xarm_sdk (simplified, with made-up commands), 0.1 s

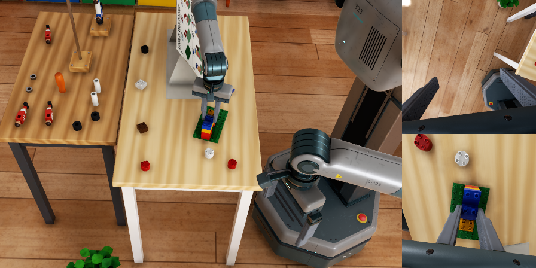R 516 -203 81, 0 -1 -100, 74 -68 0, 31. L 635 370 403, 0 0 -100, 0 -100 0, 128. Base. Camera 1077 724 1365, -31 -53 -79, -89 44 5
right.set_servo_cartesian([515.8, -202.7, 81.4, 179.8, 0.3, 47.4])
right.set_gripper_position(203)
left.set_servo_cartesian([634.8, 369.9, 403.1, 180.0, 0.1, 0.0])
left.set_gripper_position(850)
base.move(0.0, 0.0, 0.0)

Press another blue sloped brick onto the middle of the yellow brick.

right.set_servo_cartesian([515.2, -203.8, 80.6, 180.2, 0.1, 47.4])
right.set_gripper_position(362)
left.set_servo_cartesian([634.9, 369.9, 403.0, 180.0, 0.2, 0.0])
base.move(-0.1, -0.1, 0.0)
